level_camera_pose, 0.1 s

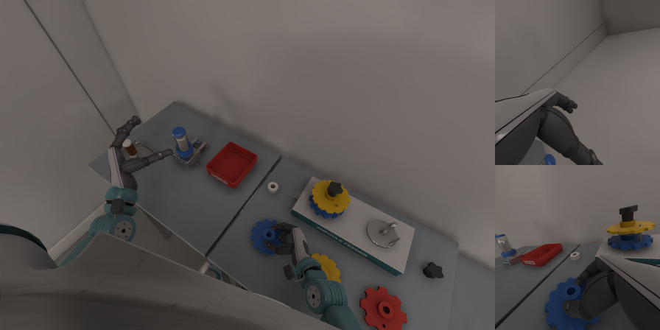R 70 672 234, -72 59 37, 46 0 89, 17, tips 16 24 124, 15 70 125, 6 44 72. L -231 402 379, 66 -13 74, 74 29 -61, 96, tips 15 12 123, 21 -106 124, 4 -106 125. Base. Head 21 54. Camera 1544, 0 81 59, 100 0 0
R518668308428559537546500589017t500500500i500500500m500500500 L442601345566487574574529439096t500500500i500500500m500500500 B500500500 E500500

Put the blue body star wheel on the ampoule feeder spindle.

R517668308428559537546500589002t500507499i501494499m500500497
